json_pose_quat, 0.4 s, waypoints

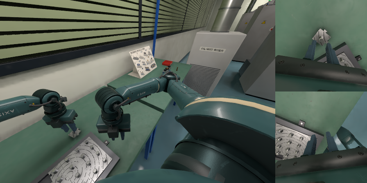R 302 -121 111, 1 0 -100, -60 -80 0, 28. L 521 37 60, -1 0 -100, -59 -81 1, 28. Base. Camera 96 -56 495, 62 -52 -59, -64 -77 0
{"right": {"position": [0.302, -0.121, 0.111], "rotation": [0.001, -0.949, 0.316, -0.004], "gripper": 0.028}, "left": {"position": [0.521, 0.037, 0.060], "rotation": [0.001, 0.951, -0.310, -0.007], "gripper": 0.028}, "base": [0.000, 0.000, 0.000]}

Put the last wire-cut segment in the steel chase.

{"left": {"position": [0.525, 0.035, 0.056], "rotation": [0.000, 0.951, -0.310, -0.003]}}
